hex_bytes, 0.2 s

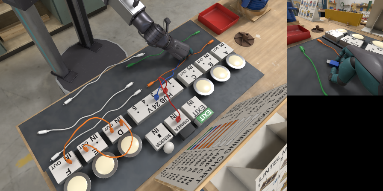R 205 772 687, 25 85 47, 88 0 -47, 8, tips 17 29 104, 18 67 105, 7 36 87, -9 32 78, -18 32 70. Base. Camera 769, 1 87 49, 100 -1 0

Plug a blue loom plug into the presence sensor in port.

800800800800800800FC88008348008027C4802800800800800800800800800800800800800
